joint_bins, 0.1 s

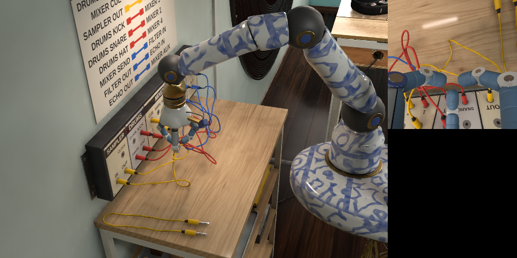R joints -41 32 -24 86 8 63 -31, 534 189 176, 5 -8 -100, 67 74 -2, 19, tips 0 -17 133, 15 9 133, -15 9 133. Torso joints 582. Base. Camera 90 1079 896, 33 -76 -56, -93 -37 -5

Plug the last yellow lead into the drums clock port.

117 130 118 130 137 129 161 34 128 128 128 128 128 128 128 128 128 128 128 128 128
